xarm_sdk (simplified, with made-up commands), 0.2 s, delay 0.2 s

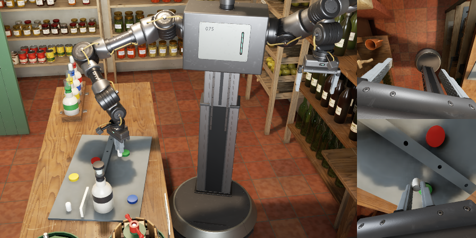R 353 -433 75, 0 0 -100, -61 -79 0, 19. L 431 344 503, 0 0 -100, 0 -100 0, 110. Base. Camera 1719 36 1187, -82 -12 -55, -15 99 1
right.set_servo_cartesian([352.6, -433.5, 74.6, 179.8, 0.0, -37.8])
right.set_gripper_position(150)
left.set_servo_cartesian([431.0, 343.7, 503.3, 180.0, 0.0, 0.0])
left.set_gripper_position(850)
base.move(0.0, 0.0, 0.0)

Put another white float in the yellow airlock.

right.set_servo_cartesian([279.8, -500.2, 112.6, 179.9, 0.1, -37.9])
right.set_gripper_position(105)
left.set_servo_cartesian([429.9, 343.2, 503.8, 180.0, 0.0, 0.0])
